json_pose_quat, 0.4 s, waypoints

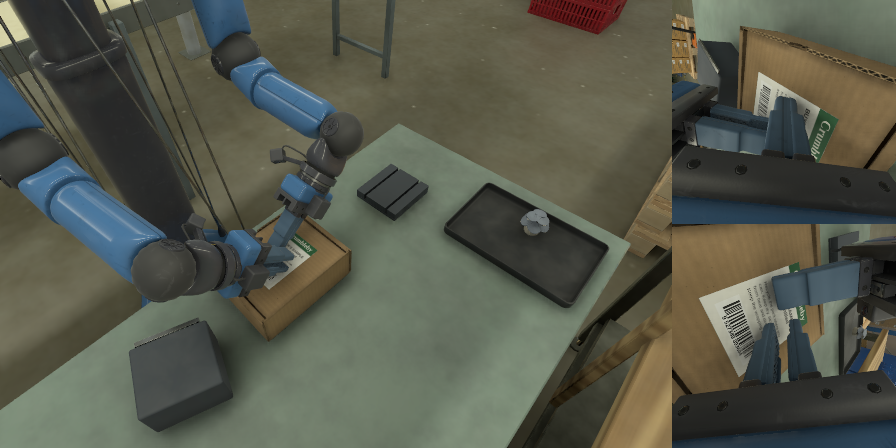R 500 -2 911, 2 75 -66, 2 66 75, 14. L 462 21 905, -2 -74 -67, 2 67 -75, 0. Base. Camera 845 -214 1476, -45 45 -77, 73 69 -2
{"right": {"position": [0.500, -0.002, 0.911], "rotation": [0.008, 0.012, 0.912, 0.410], "gripper": 0.014}, "left": {"position": [0.462, 0.021, 0.905], "rotation": [0.006, -0.014, -0.913, 0.408], "gripper": 0.000}, "base": [0.000, 0.000, 0.000]}

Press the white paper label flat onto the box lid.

{"right": {"position": [0.501, -0.015, 0.935], "rotation": [0.006, 0.013, 0.912, 0.409]}, "left": {"position": [0.463, 0.035, 0.929], "rotation": [0.008, -0.013, -0.913, 0.407]}}
